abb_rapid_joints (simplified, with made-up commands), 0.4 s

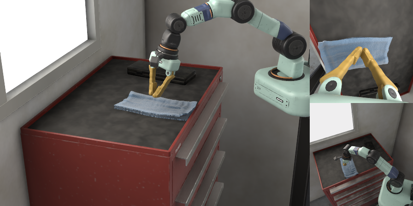R joints 10 47 58 -1 58 -33, 501 -79 67, 28 -6 -96, 37 -91 17, 0. Torso joints 780. Camera 1143 1235 693, -40 -82 -41, -90 44 -1
MoveAbsJ [10.0,47.2,58.2,-0.5,57.7,-33.1], v10, fine, tool0;
g_MoveTo 0.0;
Set_torso [780.2];

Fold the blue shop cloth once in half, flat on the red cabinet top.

MoveAbsJ [-0.9,51.4,48.9,0.0,70.3,-39.0], v300, fine, tool0;
g_MoveTo 0.1;
